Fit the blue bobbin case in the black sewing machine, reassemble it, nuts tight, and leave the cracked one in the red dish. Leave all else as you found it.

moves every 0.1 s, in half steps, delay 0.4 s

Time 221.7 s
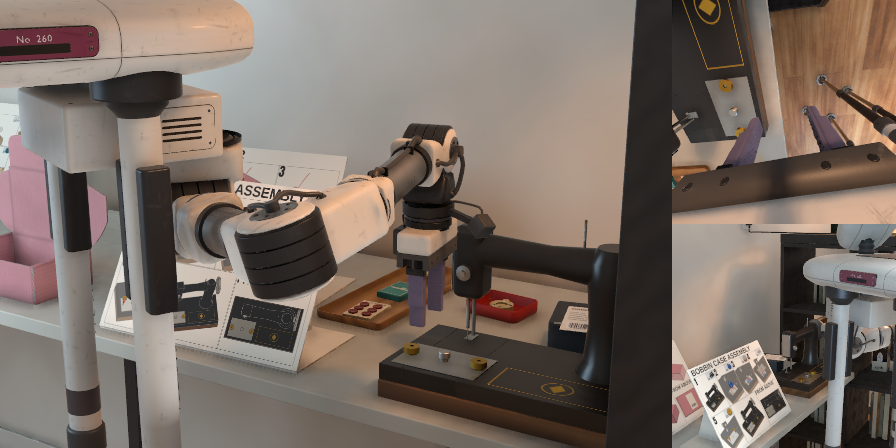C514 R529620586500600500458500409060e485572507

hold
hold
hold
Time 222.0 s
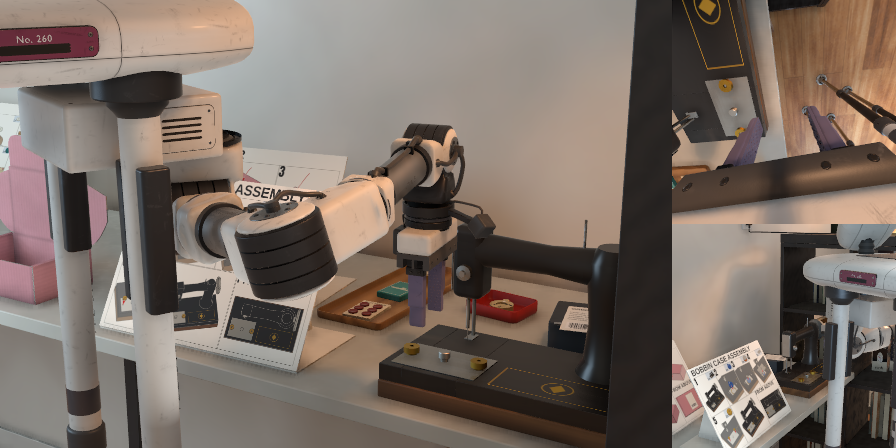C514 R529620586500600500458500409060e485572507

done
